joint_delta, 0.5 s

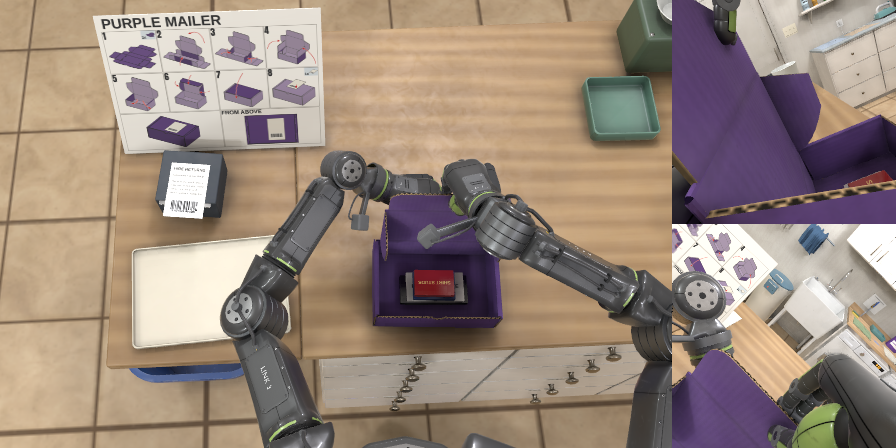R joints 97 5 -72 84 58 -82 52, 540 107 1169, 14 4 -99, 90 40 14, 0, tips 16 40 123, 21 53 125, 4 49 125, -13 47 122, -28 49 109. L joints 64 35 -53 67 116 -75 -51, 549 122 1008, -17 -40 -90, -28 89 -35, 10, tips 15 -34 125, 21 -59 125, 4 -60 125, -13 -60 122, -28 -62 110. Torso joints 452. Base. Camera 21 200 2286, 36 7 -93, 20 -98 0

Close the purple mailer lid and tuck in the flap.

R443571451716251543671500t502530485i498481490m502487493r501495498l500500500 L502497500492500497496499t500500500i500500501m500500500r501500500l500500500 B500500500
